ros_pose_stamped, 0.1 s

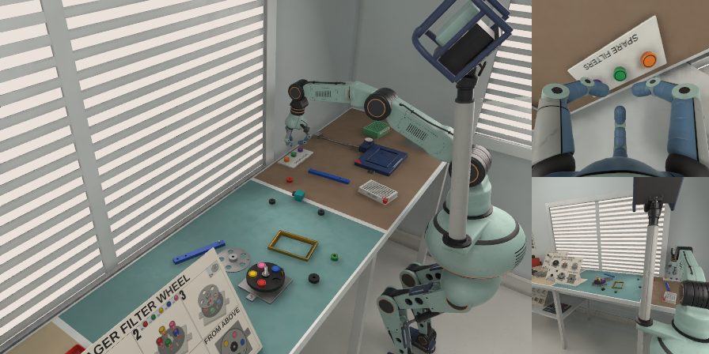R 670 95 67, 7 1 -100, 79 61 6, 36, tips 0 -26 132, 23 13 133, -23 13 133. Base. Camera -448 1506 1017, 57 -63 -53, -74 -68 1
pose: {position: {x: 0.6698, y: 0.0954, z: 0.0665}, orientation: {x: 0.439, y: 0.898, z: 0.021, w: 0.030}}
gripper: {position: 0.0358}
thumb: {thumb_x: 0.0000, thumb_y: -0.0259, thumb_z: 0.1324}
index: {index_x: 0.0225, index_y: 0.0128, index_z: 0.1332}
middle: {middle_x: -0.0227, middle_y: 0.0126, middle_z: 0.1327}
base: {forward: 0.0000, left: 0.0000, turn_left: 0.000}

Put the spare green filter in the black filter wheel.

pose: {position: {x: 0.6660, y: 0.0982, z: 0.0426}, orientation: {x: 0.439, y: 0.898, z: 0.013, w: 0.018}}
gripper: {position: 0.0359}
thumb: {thumb_x: 0.0000, thumb_y: -0.0255, thumb_z: 0.1323}
index: {index_x: 0.0226, index_y: 0.0129, index_z: 0.1331}
middle: {middle_x: -0.0226, middle_y: 0.0119, middle_z: 0.1328}
base: {forward: -0.0001, left: 0.0001, turn_left: 0.000}
